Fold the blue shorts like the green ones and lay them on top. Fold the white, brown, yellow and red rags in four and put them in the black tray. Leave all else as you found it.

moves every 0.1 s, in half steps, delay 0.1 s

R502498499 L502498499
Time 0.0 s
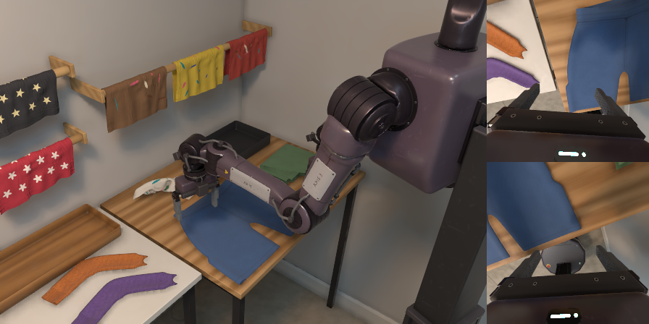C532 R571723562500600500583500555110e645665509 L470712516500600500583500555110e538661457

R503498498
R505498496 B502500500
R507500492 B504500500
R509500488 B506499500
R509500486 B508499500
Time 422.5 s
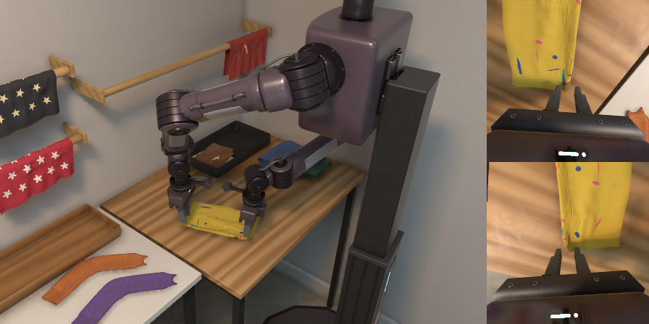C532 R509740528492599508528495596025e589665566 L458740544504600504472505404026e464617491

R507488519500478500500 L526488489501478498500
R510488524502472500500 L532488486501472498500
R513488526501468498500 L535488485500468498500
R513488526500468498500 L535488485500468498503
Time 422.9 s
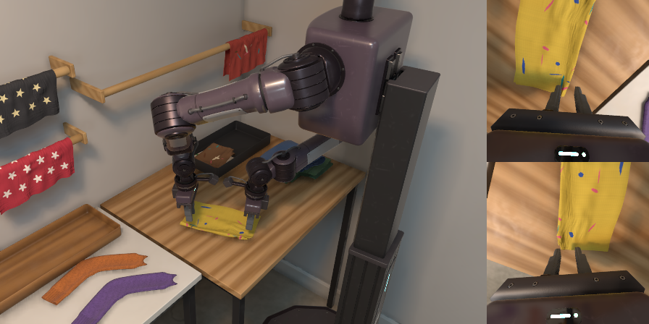C532 R511738533491599507510494599028e592665571 L463738541505600506490506401026e463616484

R512490524500468500500 L535490485502468500500e498500474
R512494524502468500500 L535492485502468500500
R513496526501468498500 L538496487501468498500
R513498526500468498500 L538498487501468498500
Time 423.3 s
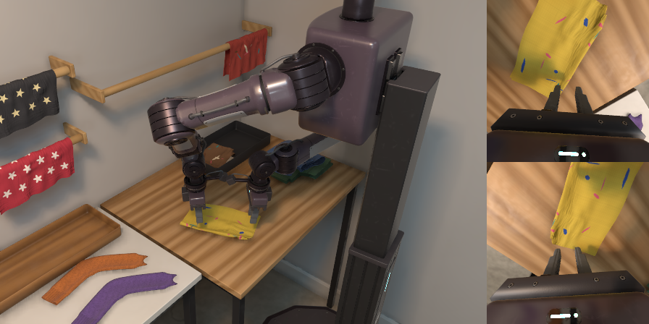C532 R513736538491599505484493599028e597665576 L471736538505600508515507401029e462616478

R513500526500468500500 L537500485501468498500
R513502528502468500500 L537500485501468498500
R513502528501470498500 L537500485500468498500
R513500528500470498503 L538500487500468498500
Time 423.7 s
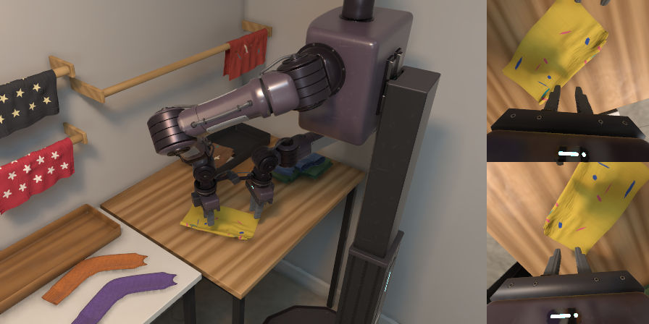C532 R515736544491599504460493592028e602665578 L479736534504599510539507408029e463619471

R515502527500468498500 L538502487501468498500
R513502526502468500500 L539504484501470498500
R510504522502468500500 L538502487501470498500
R509504520500468498500 L539502490501468498500
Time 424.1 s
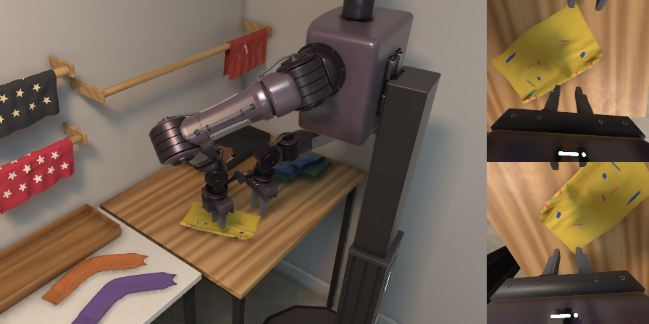C532 R518737550491600502439493579031e606664579 L487737531504599511560507421029e465622466

R507504519500468498500 L540504488501468498500e508512490
R504504516500468500500 L539504490501468498500
R503508514502470500500 L539508492501468498500
R501512512501470498500 L542512494500468498500
